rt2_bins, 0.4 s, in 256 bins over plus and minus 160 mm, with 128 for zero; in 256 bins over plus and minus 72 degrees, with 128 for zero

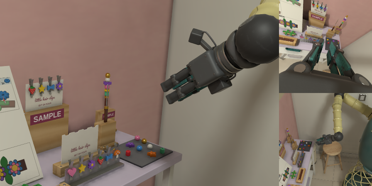R 546 227 266, 79 17 -59, 26 -96 8, 21. Camera -65 674 435, 84 -49 -24, -48 -87 8

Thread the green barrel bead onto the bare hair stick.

0 184 88 96 130 137 114 207
